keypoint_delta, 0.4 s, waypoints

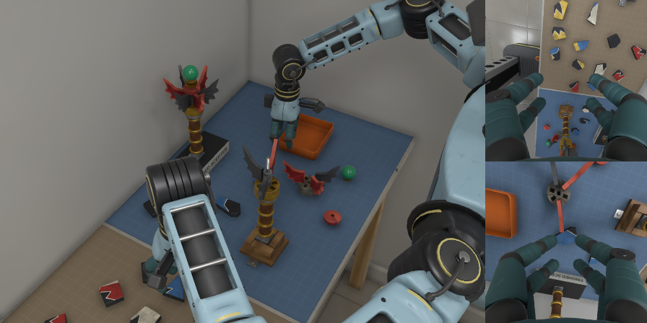R 104 921 1067, 0 100 0, -26 0 -97, 21, tips 18 -18 131, 19 19 131, -19 17 131, -19 -17 131. L -86 736 505, 0 100 0, -93 0 36, 56, tips 18 36 131, 19 -36 131, -19 -36 131, -19 36 131. Base. Camera 1107, 0 68 73, 100 0 0

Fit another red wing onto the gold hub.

R503611508494500498505500505i500500500m500500500r500501500 L500500500495500502504500498t500501500i500499500m500501500r500499500 B500500500
